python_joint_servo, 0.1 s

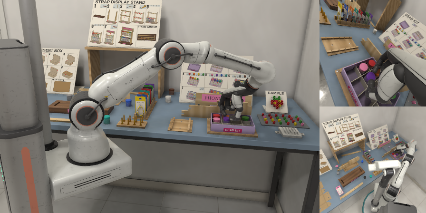R joints 20 51 56 5 105 -137, 703 -94 45, -9 5 -99, 19 98 3, 13, tips 24 42 155, 25 89 157, 9 63 96, -15 59 85, -30 57 78. Torso joints 401. Base. Camera -269 -929 543, 54 77 -34, 82 -57 1
arm.servo_j([0.351, 0.888, 0.983, 0.079, 1.825, -2.398])
arm.gripper.move(0.013)
arm.move_thumb(0.024, 0.042, 0.155)
arm.move_index(0.025, 0.089, 0.157)
arm.move_middle(0.009, 0.063, 0.096)
arm.move_ring(-0.015, 0.059, 0.085)
arm.move_little(-0.030, 0.057, 0.078)
torso.move(0.401)
base.move(0.000, 0.000, 0.000)

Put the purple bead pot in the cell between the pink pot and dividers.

arm.servo_j([0.351, 0.892, 0.992, 0.087, 1.809, -2.399])
arm.gripper.move(0.000)
arm.move_thumb(0.024, 0.045, 0.154)
arm.move_index(0.026, 0.085, 0.155)
